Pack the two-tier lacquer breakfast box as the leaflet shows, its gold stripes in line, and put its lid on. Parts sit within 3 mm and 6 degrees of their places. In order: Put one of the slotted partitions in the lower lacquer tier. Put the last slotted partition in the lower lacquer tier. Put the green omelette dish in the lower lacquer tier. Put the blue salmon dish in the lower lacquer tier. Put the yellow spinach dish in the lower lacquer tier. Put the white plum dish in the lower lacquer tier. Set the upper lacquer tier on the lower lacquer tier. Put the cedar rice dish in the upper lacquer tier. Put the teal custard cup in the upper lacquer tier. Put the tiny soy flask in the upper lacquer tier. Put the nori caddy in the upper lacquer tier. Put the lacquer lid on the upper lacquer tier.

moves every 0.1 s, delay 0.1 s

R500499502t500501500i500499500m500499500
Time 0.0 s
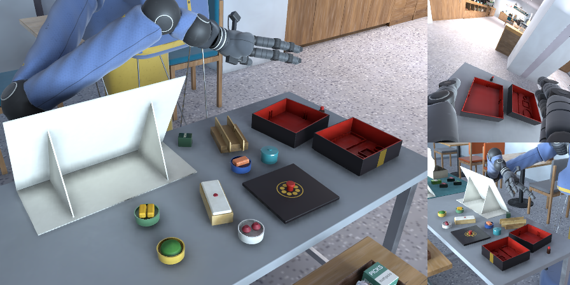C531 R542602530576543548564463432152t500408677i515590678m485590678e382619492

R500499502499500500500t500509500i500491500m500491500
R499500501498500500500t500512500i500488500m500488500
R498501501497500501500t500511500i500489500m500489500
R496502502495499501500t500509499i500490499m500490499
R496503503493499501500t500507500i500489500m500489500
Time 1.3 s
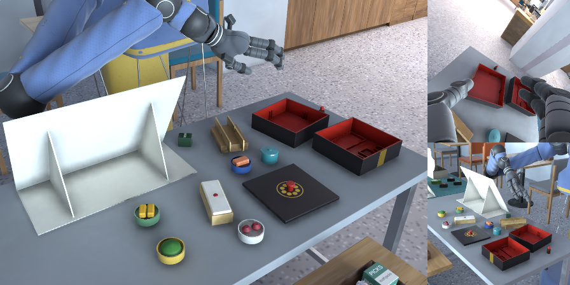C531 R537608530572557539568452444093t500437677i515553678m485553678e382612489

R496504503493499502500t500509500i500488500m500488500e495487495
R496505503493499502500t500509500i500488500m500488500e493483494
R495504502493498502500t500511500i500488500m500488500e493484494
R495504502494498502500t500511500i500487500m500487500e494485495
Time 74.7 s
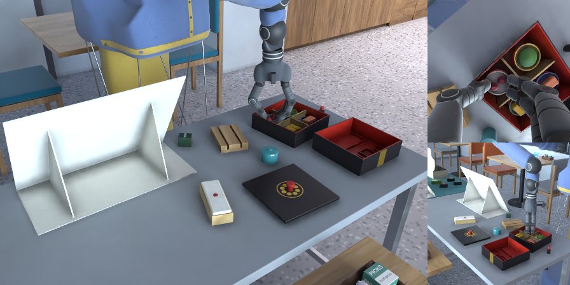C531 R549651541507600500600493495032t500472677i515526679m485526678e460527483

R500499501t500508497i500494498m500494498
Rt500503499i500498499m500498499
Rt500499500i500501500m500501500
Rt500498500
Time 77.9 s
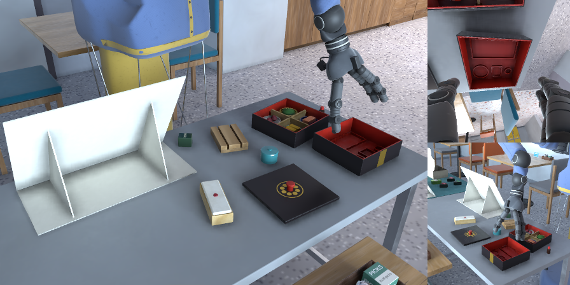C531 R602630505539590479578480560152t500406675i515592677m485593677e472515491

Rt500478483i500524485m500523485
Rt500484487i500517488m500516488
hold
Rt500497497
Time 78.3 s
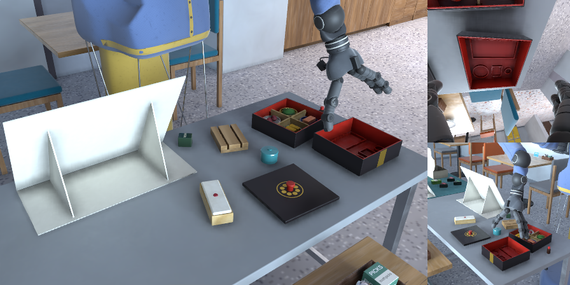C531 R602630505539590479578480560152t500383658i515617662m485616662e472515491

hold
R500499502500500501500t500506505i500495502m500496502
R501501501501500503500t500508507i500495503m500495503
R502504500503500505500t500505504
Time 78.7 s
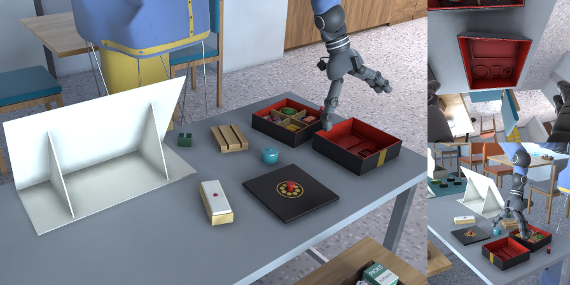C531 R602630506538590479578481560152t500384659i515616662m485616661e472515491

R504509499505500510500t500502502i500497502m500497502
R505514499507500515500t500504504i500495503m500495503
R506517499509500517500t500503503
R506518498509500517500t500504503i500496502
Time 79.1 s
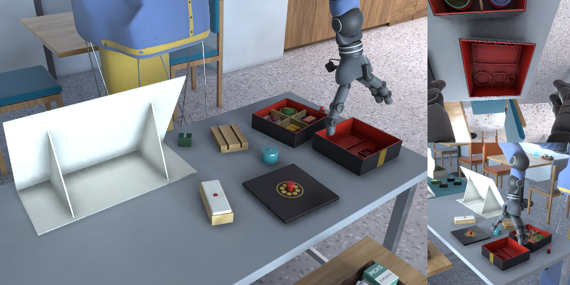C531 R603636505522597488580489558152t500389664i515611664m485611664e481517495

R505517498508500515500t500503502i500497502m500497502
R504516500506501512500t500511506i500492505m500491505e537515525
R502514501503501507500t500501501i500498502m500497502
R500513501501500503500t500503502i500498501m500497502
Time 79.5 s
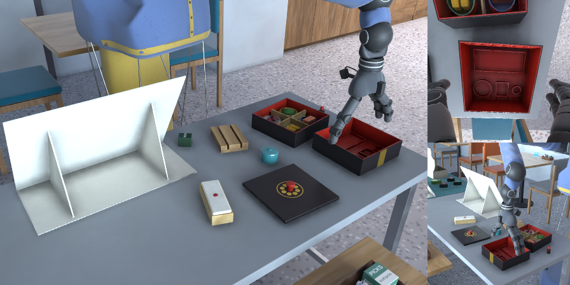C531 R605644504502600500582499557152t500396668i515605668m485605668e497523505

R499513500t500495497i500502499m500502499
R500513501t500497498
R500509502
R500504502t500503502i500497502m500498502
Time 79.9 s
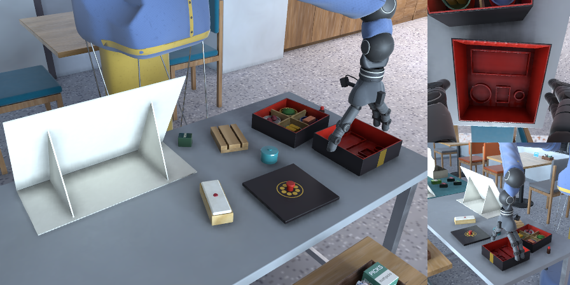C531 R605650504500600500582500557152t500393666i515606668m485606668e500528507

R500501501t500511508i500489508m500490508
hold
Rt500510507i500489507m500488508
Rt500502501i500498501m500496502
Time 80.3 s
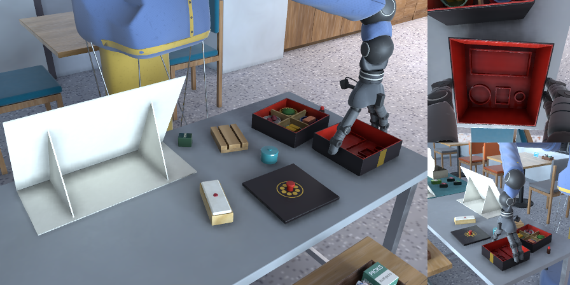C531 R605651504500600500582500557152t500401673i515598674m485599674e500529507

Rt500511504i500492503m500490504
Rt500522508i500484506m500482506
Rt500528509i500479507m500477507
hold
Rt500527509i500478508m500477508
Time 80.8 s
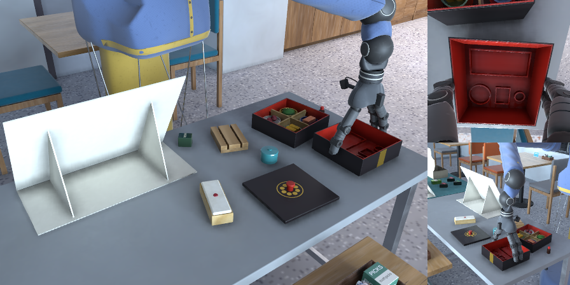C531 R605651504500600500582500557152t500404674i515596675m485596674e500529507

Rt500527509
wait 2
R500493502
R500486502500499500500
R499478502500495500500
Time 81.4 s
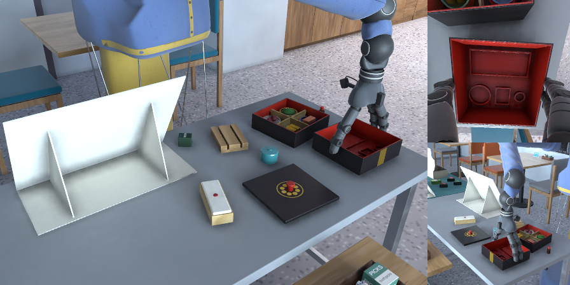C531 R605650504500600500582500557152t500404674i515596675m485596675e500528507

R498473502500489500500
R497475503500480500500e501480506
R495480504500473500500e501480506
R495482505500470500500e500481506
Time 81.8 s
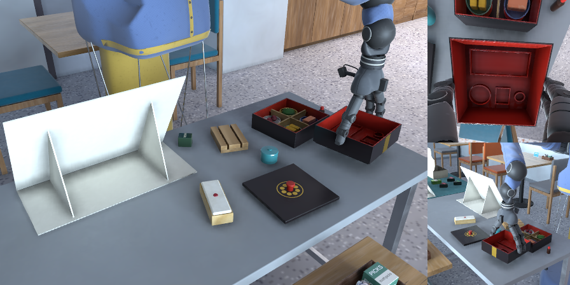C531 R604640505500600500566500575152t500404674i515596675m485596675e499520507

R495483504500470500500e500482506
R495483504500470500500e499482506
R495482504500470500500e499481507
R495483505500470500500e500482508
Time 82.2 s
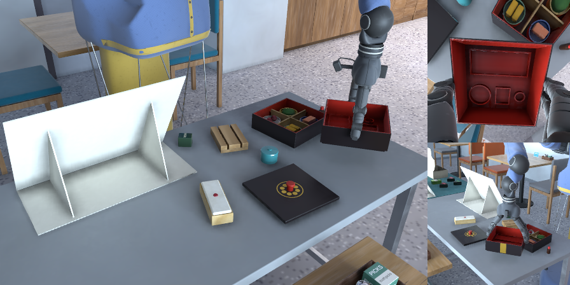C531 R602634506500600500524500597152t500404674i515596675m485596675e497510509

R495484505500470500500
R495486504500470500500e498494501
R495487504500471500500e497497499
R495489504501470500500
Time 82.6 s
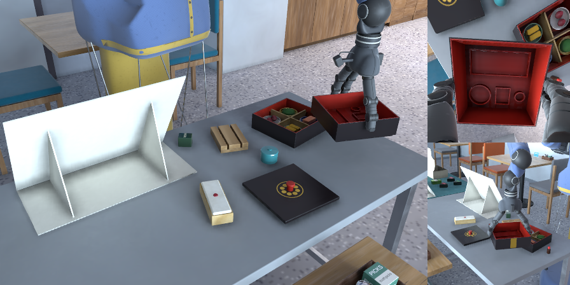C531 R599628508500600500476500597152t500404674i515596675m485596675e495503511

R495491505501470500500e498498499
R495493505500470500500e499500499
R495495504500470500500e500496502
R495495504500470500500e499501499
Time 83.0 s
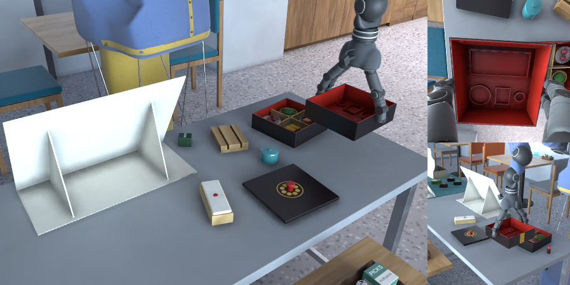C531 R597626509500600500434500575152t500404674i515596675m485596675e493499511

R495497505500470500500e498502498
R495500504500470500500e500499501
R495500505500470500500e500503498
R495502505500470500500e499504497
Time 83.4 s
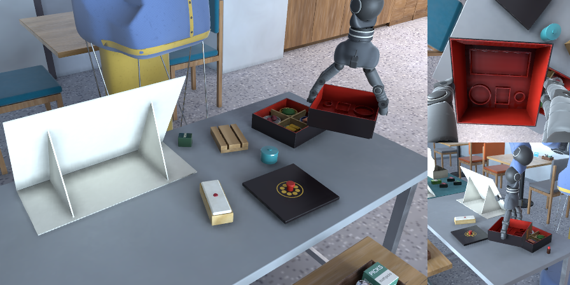C531 R595626510500600500407500537152t500404674i515596675m485596675e492498511

R495504504501469500500e499507496
R495505505501470500500e499509495
R494506505500470500500
R495506504500470500500e501505498
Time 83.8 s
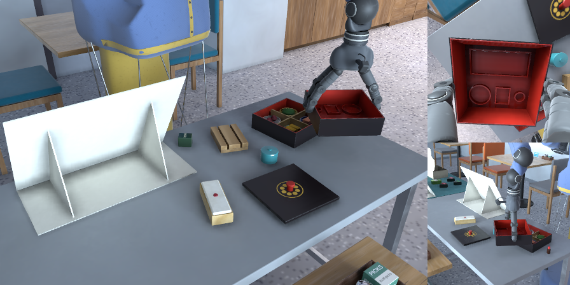C531 R593629512499600500401499489152t500404674i515596675m485596675e490499509

R495505505500470500500e499509495
R495505504500471500500
R495505504501473500500e500505498
R497503504501480500500e499511494
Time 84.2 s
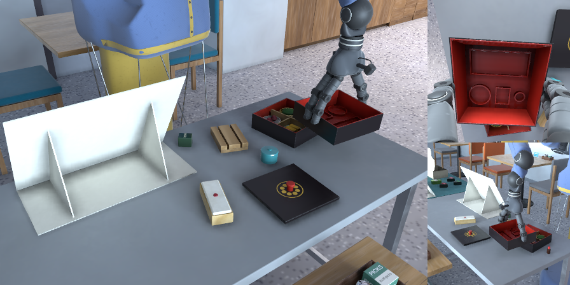C531 R591632513499600500416499445152t500404674i515596675m485596675e490500508

R497501502500488500500e499510495
R499499502
R500498502500499500500
R500497502
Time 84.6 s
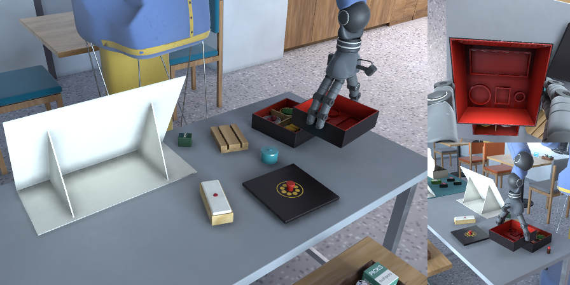C531 R590634513499600500426499433152t500404674i515596675m485596675e489502506

hold
R499497502
R495498506499500500500
R490498512
R481498522498499500500
